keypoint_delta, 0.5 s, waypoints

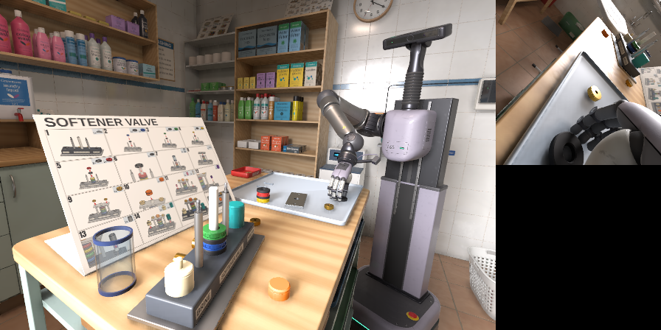R 322 254 782, -1 100 -1, -66 -1 -75, 46, tips 12 8 105, 18 67 105, 3 67 105, -11 68 102. Base. Camera 271, 0 19 98, 100 -3 0

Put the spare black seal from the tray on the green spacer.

R500501500485501484514501516t501501500i500491500m500491500r500491500 B500500500
